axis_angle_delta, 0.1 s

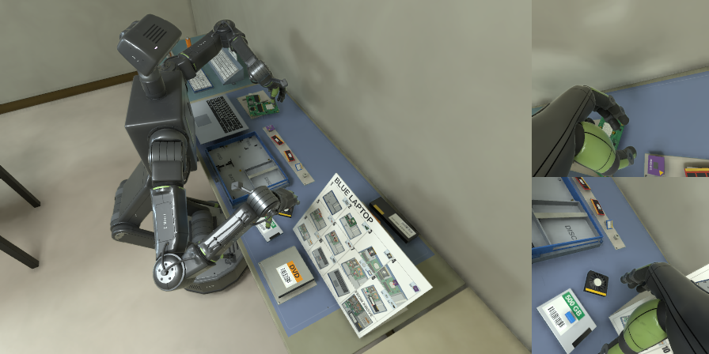R 345 -344 929, -1 -1 -100, 70 72 -1, 96, tips 15 -12 123, 21 106 124, 4 106 125, -13 107 122, -28 104 102. L 462 202 961, 0 1 -100, -72 -70 -1, 30, tips 15 -24 124, 23 -68 125, 6 -69 125, -10 -40 66, -22 -39 60. Base. Camera 225 -848 1737, 10 63 -77, 98 -19 -2

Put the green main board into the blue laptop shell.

right position: 0.6 2.1 -1.7; rotation: 0.01 0.01 1.00 9.0
left position: -2.0 4.6 -1.9; rotation: 0.06 0.03 1.00 9.0; gripper: 2.6; thumb: 0.0 -0.4 -0.1; index: 0.0 0.2 -0.1; middle: 0.0 0.3 -0.1; ring: 0.0 0.0 0.0; little: 0.0 0.0 0.0
base: 0.0 0.0 0.0
